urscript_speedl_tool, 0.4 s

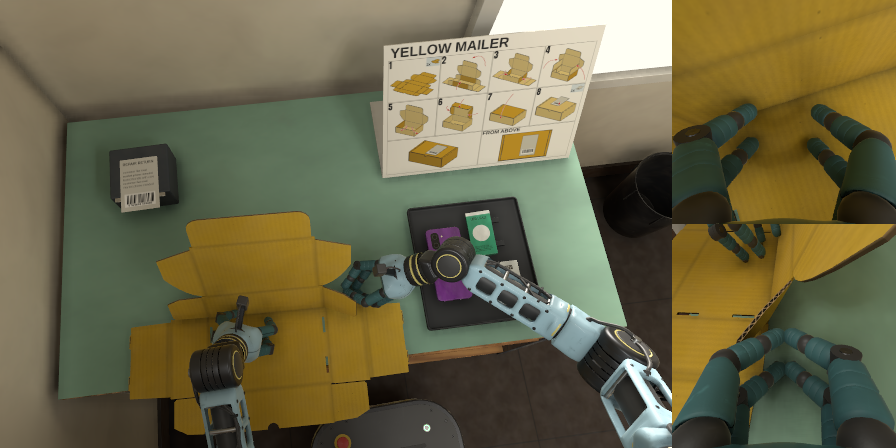R 51 1072 225, -78 61 -12, -15 0 99, 0, tips 19 -6 130, 19 7 130, -19 8 130, -19 -6 130. L -153 1079 151, 9 90 42, 98 0 -22, 48, tips 19 32 131, 19 -32 131, -19 -33 131, -19 32 130. Base. Camera 1104, 1 95 32, 100 -1 0

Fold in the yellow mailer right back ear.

speedl(in_tool([0.031, -0.096, 0.040, -0.18, -0.57, 0.18]), a=5) # right
rq_move(255) # right
set_thumb([0.000, 0.000, 0.000]) # right
set_index([0.000, 0.000, 0.000]) # right
set_middle([0.000, 0.000, 0.000]) # right
set_ring([0.000, 0.000, 0.000]) # right
speedl(in_tool([0.000, 0.001, 0.001, 0.00, 0.00, 0.00]), a=5) # left
rq_move(146) # left
set_thumb([0.000, 0.000, 0.000]) # left
set_index([0.000, 0.000, 0.000]) # left
set_middle([0.000, 0.003, 0.002]) # left
set_ring([0.000, 0.000, 0.002]) # left
set_base([0.000, 0.000, 0.000])
